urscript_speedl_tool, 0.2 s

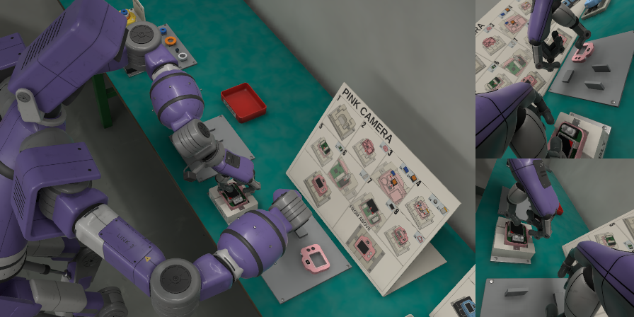R 106 1358 946, 0 100 1, 8 -1 100, 27, tips 16 18 106, 16 77 108, 6 43 74, -10 40 66. L 6 1374 1052, 1 99 11, -100 0 9, 11, tips 17 -28 106, 18 -66 108, 6 -43 74, -10 -40 66. Base. Camera 1437, 0 76 64, 100 0 0

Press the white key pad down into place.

speedl(in_tool([0.000, 0.000, 0.000, 0.00, 0.00, 0.00]), a=5) # right
rq_move(182) # right
set_thumb([0.000, 0.000, 0.000]) # right
set_index([0.000, 0.000, 0.000]) # right
set_middle([0.000, 0.000, 0.000]) # right
set_ring([0.000, 0.000, 0.000]) # right
speedl(in_tool([0.014, -0.002, -0.001, -0.09, -0.14, -0.61]), a=5) # left
rq_move(225) # left
set_thumb([0.000, 0.000, 0.000]) # left
set_index([0.000, 0.000, 0.000]) # left
set_middle([0.000, 0.000, 0.000]) # left
set_ring([0.000, 0.000, 0.000]) # left
set_base([0.000, 0.000, 0.00])
